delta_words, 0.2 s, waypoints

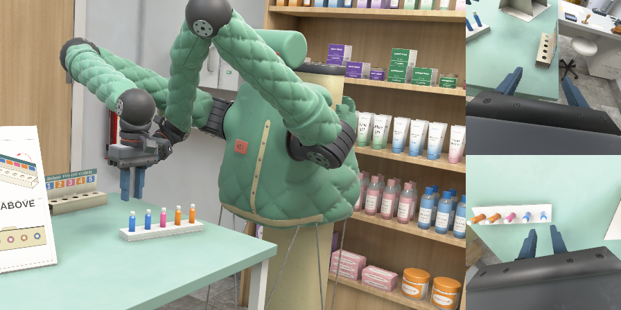R -211 362 1281, 0 100 0, -68 0 -73, 28. L -271 368 1630, -54 46 -70, -79 1 61, 80. Camera 467, 2 19 98, 100 -8 0

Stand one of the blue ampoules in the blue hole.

R right 6 down 19 near 8 ccw 5 L right 0 tipaway 0
